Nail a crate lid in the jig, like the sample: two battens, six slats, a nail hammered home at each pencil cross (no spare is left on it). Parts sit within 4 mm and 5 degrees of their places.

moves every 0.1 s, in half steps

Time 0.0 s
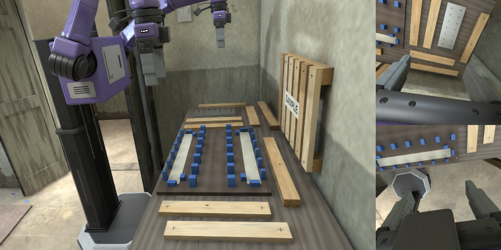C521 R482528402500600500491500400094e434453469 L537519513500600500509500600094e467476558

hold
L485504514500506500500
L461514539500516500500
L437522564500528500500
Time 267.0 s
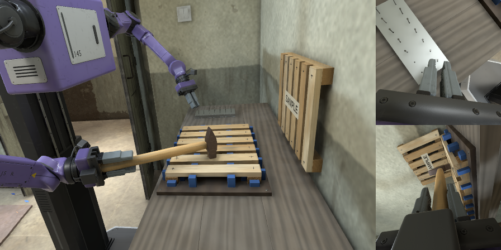C521 R461576388599501514497599517030e393520320 L506587527535582454420500440013e432483578

hold
R500500500498500499500
R504498505489498498500
R509498511477494494500
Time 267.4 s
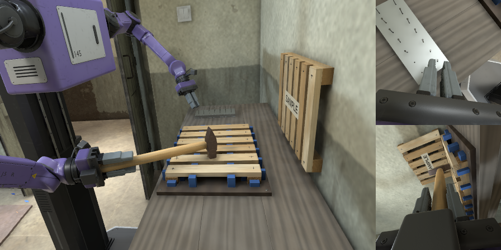C521 R461576389599500514498599514030e393520320 L506587527535582454420500440013e432483578

R513496516467492492500
R515498517462492491500
R515498517461492493500
R513498516464492492500
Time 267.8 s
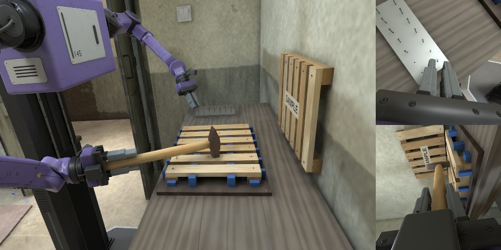C521 R464576391598499519502600494030e394521320 L506587527535582454420500440013e432483578

R510498514473492494500
hold
hold
hold
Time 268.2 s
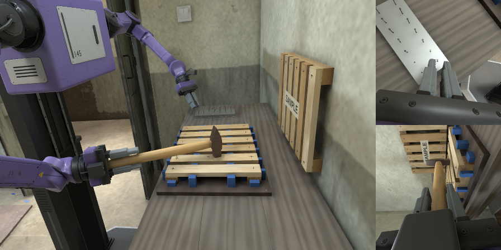C521 R464576393598499522504599485030e395521320 L506587527535582454420500440013e432483578

hold
R503498499500500500470
hold
hold
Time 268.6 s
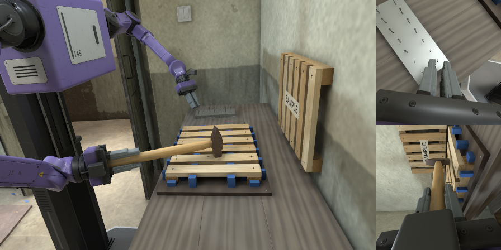C521 R465576393598500522504599485025e395520320 L506587527535582454420500440013e432483578

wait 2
R500500500
R500494500
R500464500
R500434500
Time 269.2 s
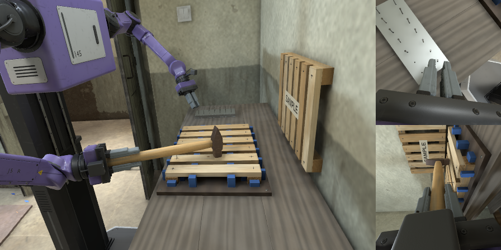C521 R465574392598502522501599484025e395519319 L506587527535582454420500440013e432483578

R500432500
R499450502
hold
hold
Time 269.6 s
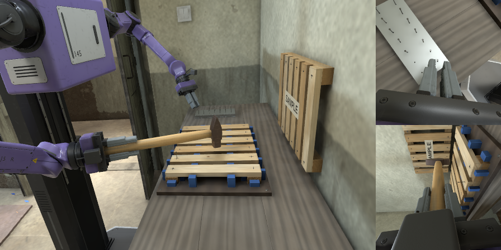C521 R465567393598501522502599485025e395514317 L506587527535582454420500440013e432483578

hold
hold
R464480500505500486500
R428462499507500478500
R397448502508500474500
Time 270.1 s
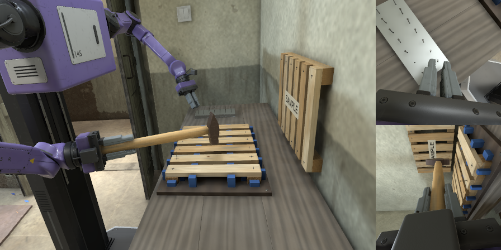C521 R461565392598497521506599486025e394513317 L506587527535582454420500440013e432483578

R384442503508500474500
R381442504509498477500
R381440504509498477500
R381440504509498477500
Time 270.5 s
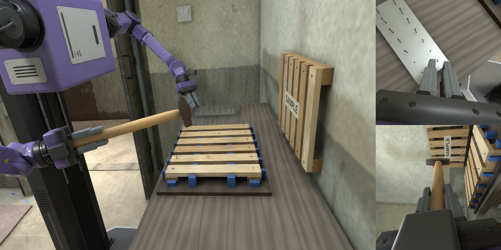C521 R443556393597485521517598490025e390511317 L506587527535582454420500440013e432483578

R387442503509500477500e470492501
R416456503e474494502
R459498503503500495500e483504503
R527636514493500539500
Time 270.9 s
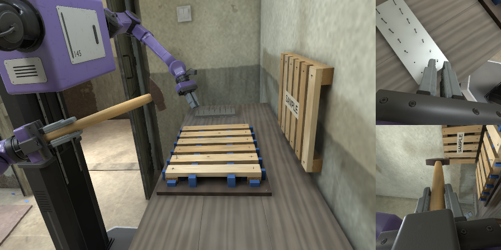C521 R428550393595477521525597493025e386510317 L506587527535582454420500440013e432483578

R570738518486500570500
R535612509493500532500
R471400492508498464500
R437318486511498445500
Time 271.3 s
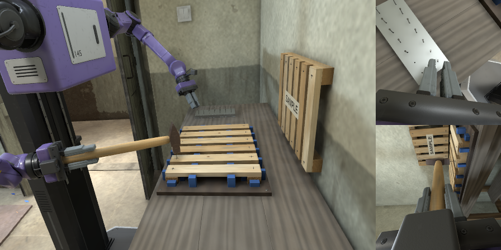C521 R434568394598496521507599489026e388516319 L506587527535582454420500440013e432483578

R458370491509500458500
R522578507496500519500e498528511
R566720516487500566500
R536608508494500530500
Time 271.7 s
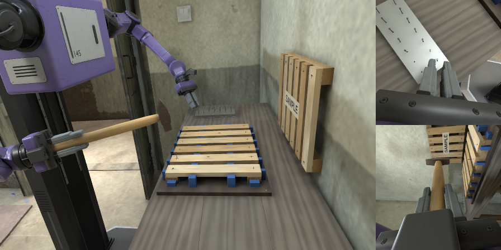C521 R432565395597494521508599490025e387515319 L505587527535582454420500440013e432483578

R472400491508500464500
R440318486512500443500
R460372492509500458500
R522578507496500519500e499528512
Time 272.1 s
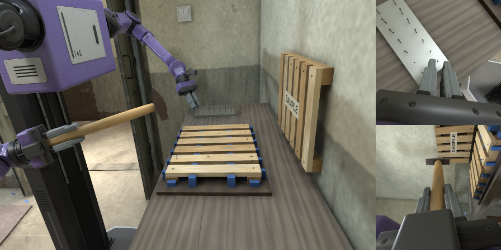C521 R428552393595479521523597493025e387511317 L506587527535582454420500440013e432483578

R566720516487500566500e509566526
R534608506494500530500e499532512
R471400492508500464500
R440318486512500443500
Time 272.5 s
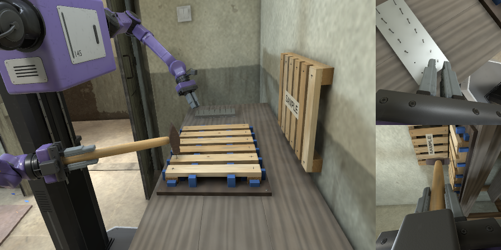C521 R433568394598496522506599489026e387516319 L506587527535582454420500440013e432483578

R460370492510500456500
R522580507498500518500
R568722517485500568500e512568525
R538614509492500533500e505534511
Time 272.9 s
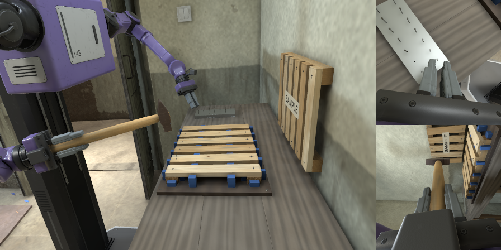C521 R432566394597494521509599490025e387515319 L505587527535582454420500440013e432483578

R476412493507500468500e493474488
R441330487512500447500
R454354490
hold
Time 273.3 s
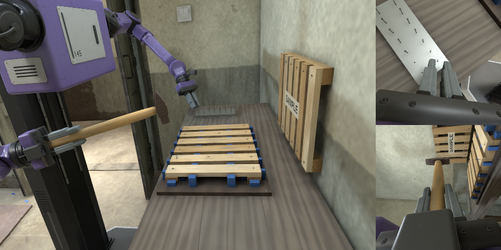C521 R429554393596480521522597493025e386512318 L506587527535582454420500440013e432483578

hold
hold
hold
hold
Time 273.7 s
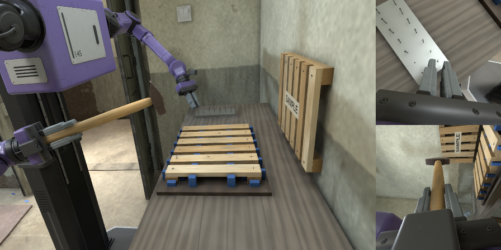C521 R428551393595478521523597493025e386511317 L506587527535582454420500440013e432483578

hold
R500498500502500494500
R500496500
R499490502503500492500
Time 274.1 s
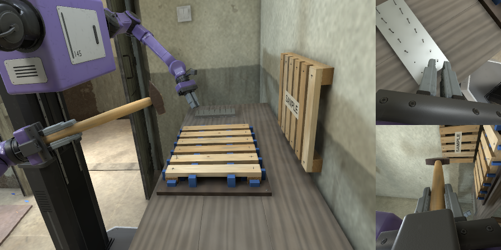C521 R428551393595478521524597493025e386511317 L506587527535582454420500440013e432483578

R505508503502498497500
R541632514494498537500
R570734518485500568500e511572527
R533610508494500530500
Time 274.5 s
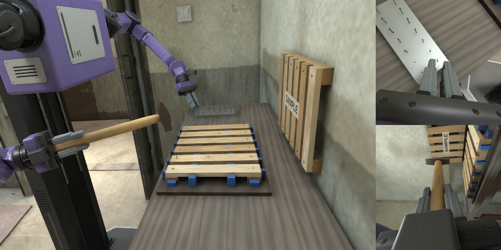C521 R433566395597493522509599491025e387516319 L506587527535582454420500440013e432483578

R471400492509500465500
R440316486514500444500
R460370492509500458500
R522578507496500517500
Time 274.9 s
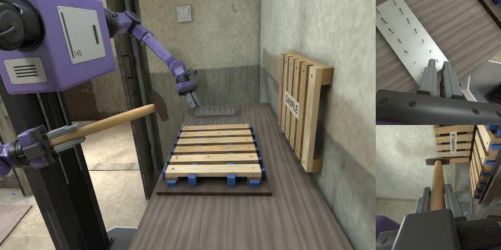C521 R429553394595479521523597494025e387512318 L506587527535582454420500440013e432483578

R565720518485500565500e510566524
R534606506494500530500e502532511
R472398491508500464500e489468488
R437316486514500444500e489438473
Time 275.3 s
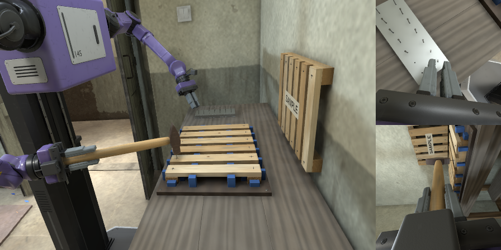C521 R434569395598496522506599491026e387516319 L506587527535582454420500440013e432483578

R457370492510500456500
R520580509496500517500
R566722516485500565500
R537608506494500530500e502532511
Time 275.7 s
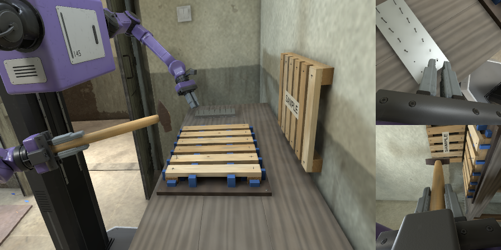C521 R432566395597493522509599491025e387516319 L505587527535582454420500440013e432483578

R472398491508500464500
R437316486514500444500
R457370492509500458500
R522580507496500519500
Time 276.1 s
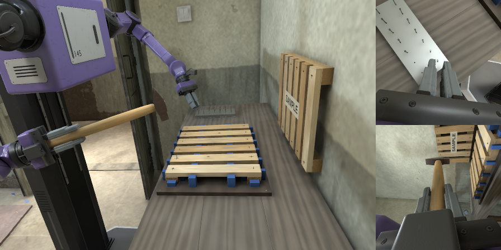C521 R428553394595478521523597494025e386512318 L506587527535582454420500440013e432483578

R568722517487500566500e513566523
R539614507493500532500e503532509
R476410493507500468500
R441330487512500447500
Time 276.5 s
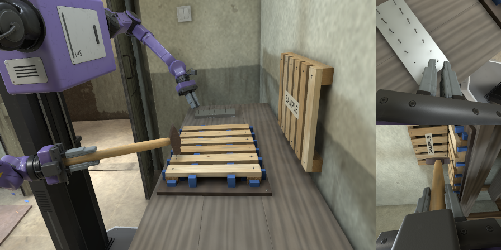C521 R434570395598496522506599490025e387517320 L506587527535582454420500440013e432483578

R452354492
hold
R494476498502500489500
R501492498
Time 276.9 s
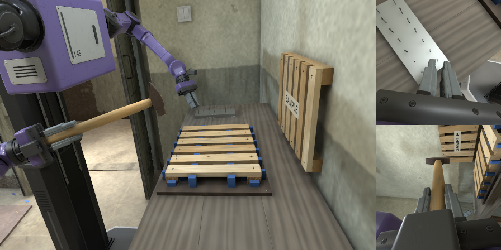C521 R428552394595478521523597494025e386511318 L506587527535582454420500440013e432483578

hold
hold
hold
hold
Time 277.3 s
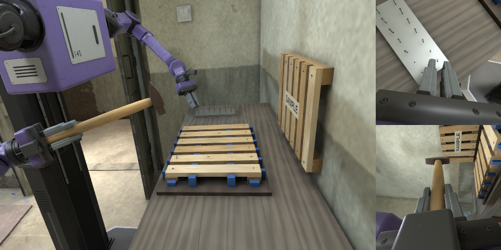C521 R428552394595478521524597494025e386511318 L506587527535582454420500440013e432483578

R500494500500500493500
R508516503498500499500
R544640513490498539500
R570740521483500571500e511572527
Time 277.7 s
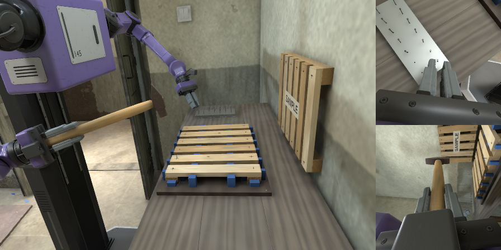C521 R430556394596482522520598493025e387513318 L506587527535582454420500440013e432483578

R535612509493500532500
R471398492508500464500
R438318484513498446500
R458370491509500458500
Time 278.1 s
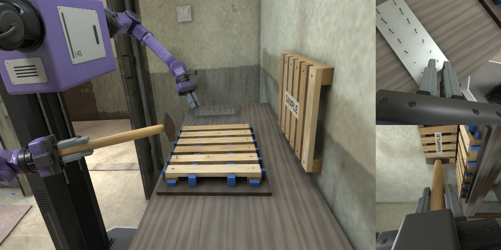C521 R431560394597487522515598491025e387513318 L506587527535582454420500440013e432483578

R522580507498500518500
R565722518485500568500e511566527
R536608508493500532500e502530511
R472396491508500464500e489468488
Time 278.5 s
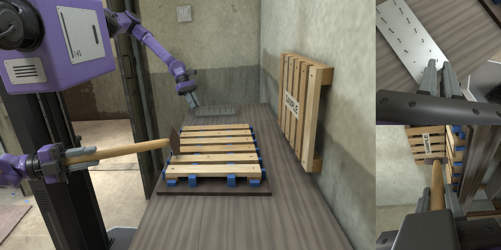C521 R436575396597499522504599489026e388519321 L506587527535582454420500440013e432483578

R438316484513500446500e489438473
R458370491508500464500e494454481
R519580508495500525500e504522508
R565722518484500569500e514566526
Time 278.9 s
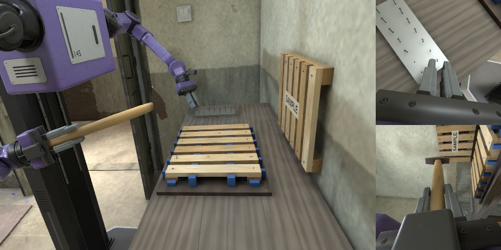C521 R429557394596483522520598492025e386513318 L505587527535581454420500440013e432483578

R536608508493500532500e505534513
R472398491509500465500e495472489
R438316484513500446500
R458372491509500465500
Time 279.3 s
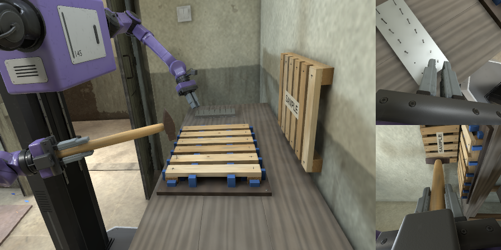C521 R431560394596485522517598492025e386514319 L506587527535582454420500440013e432483578

R520580509495500525500
R565722518484500569500
R535608509493500532500e505536513
R472398491509500462500e492474490
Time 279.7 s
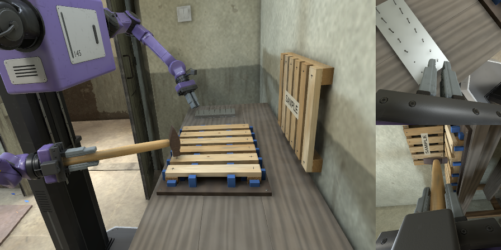C521 R436575396598500522502599489026e388519321 L506587527535582454420500440013e432483578

R438318484513498446500
R458370491509500462500
R522580507495500525500
R567722519484500569500
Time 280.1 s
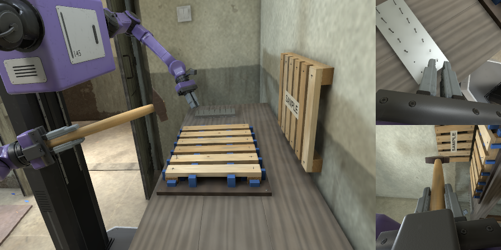C521 R429557394596483522519598492025e386513318 L505587527535581454420500440013e432483578

R538614509492500533500e503536514
R476410493507500468500
R440330486512498450500
R454354490
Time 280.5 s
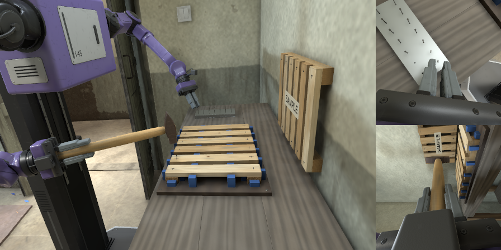C521 R431562394597487522515599492025e386515319 L506587527535582454420500440013e432483578

hold
hold
hold
hold
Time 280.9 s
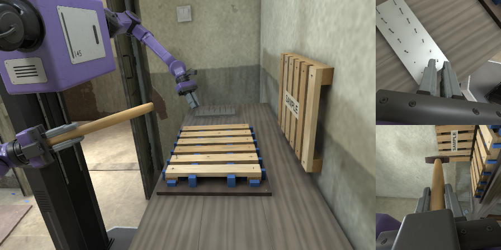C521 R429554394596481522521598494025e386511317 L506587527535582454420500440013e432483578

R498496499501502491500
hold
R500496500501500491500
hold
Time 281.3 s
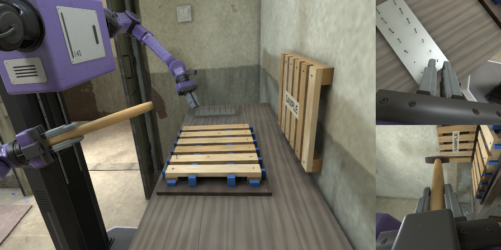C521 R428554394595479522523597493025e386512318 L506587527535582454420500440013e432483578

hold
hold
R496492502501500491500
R501510506498500496500
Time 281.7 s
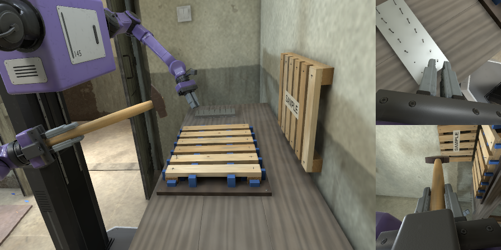C521 R428553394595478522524597494025e386512318 L506587527535582454420500440013e432483578

R540636515490498537500
R570738521483498571500e512570528
R533612508493500532500
R471398492508500464500
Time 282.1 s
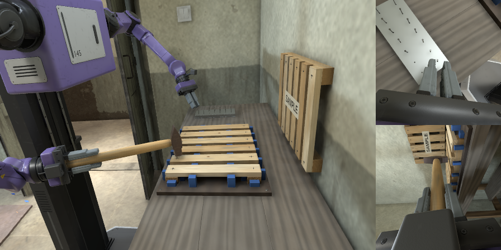C521 R435575396597497523505599489025e387520321 L506587527535582454420500440013e432483578

R438318484513500446500
R461368490509500458500
R522580507495500518500e502530511
R565722518485500568500e511566527
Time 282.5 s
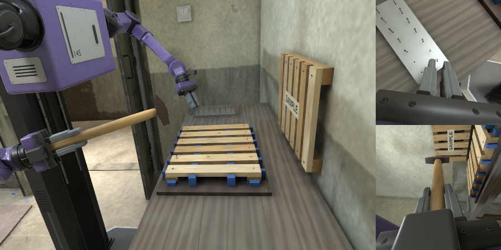C521 R431563395597488523514598490025e386514318 L505587527535582454420500440013e432483578

R533610508493500532500e499532512
R472398491509500462500
R438318484514500444500
R461370490510500461500
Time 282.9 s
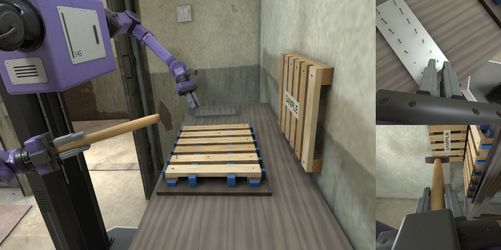C521 R430558395595481523521597492025e386515319 L506587527535582454420500440013e432483578

R520580506496500524500
R565722518484500569500e514564526
R536610508493500532500e504532512
R471398492508500464500e492470487
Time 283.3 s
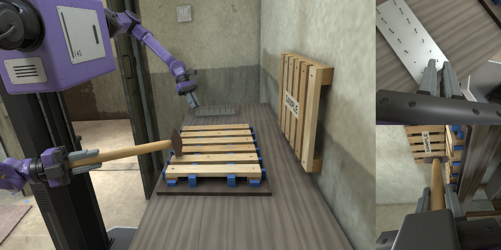C521 R435575396597497523506599489025e387520321 L506587527535582454420500440013e432483578

R438318484513500446500
R458368491509500458500
R522580507496500519500
R565722518485500568500
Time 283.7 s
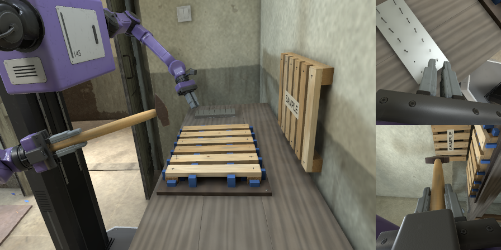C521 R431563395597488523514599490025e386514319 L505587527535581454420500440013e432483578

R536608508493500532500
R471398492509500462500e491472489
R438316484514500444500e484438474
R460370492508500464500
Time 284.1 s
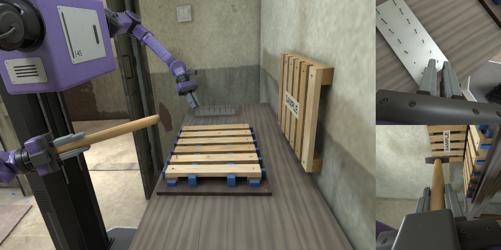C521 R430558394596481523521597492025e386515319 L506587527535582454420500440013e432483578

R522580507495500525500
R567724519483500571500
R536610508493500532500
R471398492508500464500
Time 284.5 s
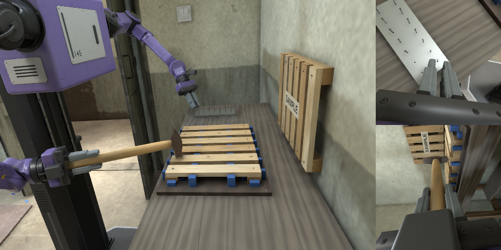C521 R435575396597498523505599488025e387520321 L506587527535582454420500440013e432483578

R438316484513500446500e484436474
R458370491509500462500e488454482
R520580506496500524500e500520507
R565720518485500568500e514566526
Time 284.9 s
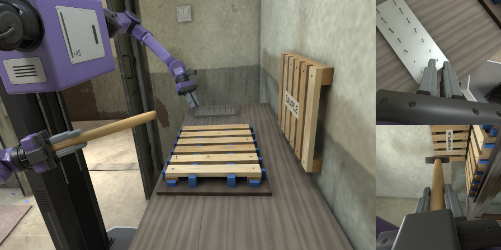C521 R431564395597489523514599490025e386514319 L505587527535581454420500440013e432483578

R536606508494500530500e507534512
R472394491509500462500e496472488
R438316484513500446500e489438473
R452344489510500454500
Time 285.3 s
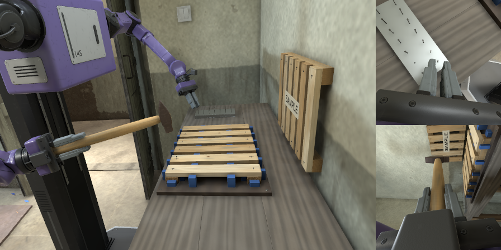C521 R430558394596482523520598492025e386515319 L506587527535582454420500440013e432483578

hold
hold
hold
hold
